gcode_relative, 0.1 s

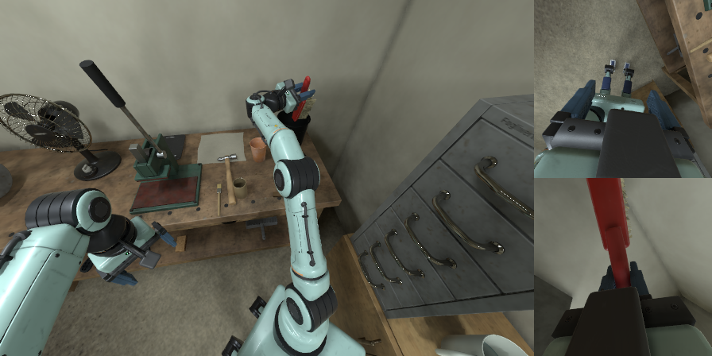R 273 -699 386, -37 -93 3, 83 -32 45, 26. L 297 -1 233, 0 0 -100, 0 -100 0, 94. Camera 1 -62 684, 38 -52 -77, -81 -59 0

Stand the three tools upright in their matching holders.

T1 G91 G1 X9.6 Y-4.0 Z2.4 A-1.5 B3.3 C1.8 S16.1
